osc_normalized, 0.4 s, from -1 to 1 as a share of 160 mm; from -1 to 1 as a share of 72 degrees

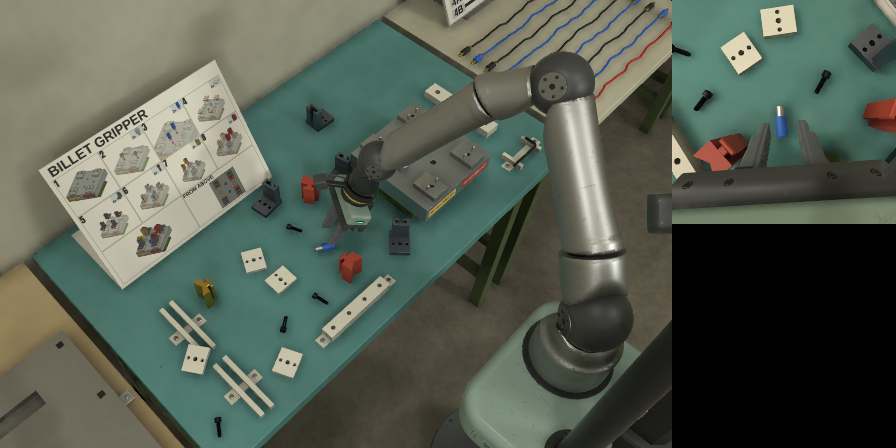R 555 103 57, 21 36 -91, 86 -50 0, 32. Base. Camera -17 663 1251, 40 -40 -82, -71 -71 0

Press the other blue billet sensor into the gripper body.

[0.001, -0.001, -0.021, 0.000, 0.000, 0.000, 0.43, 0.000, 0.000, 0.000]
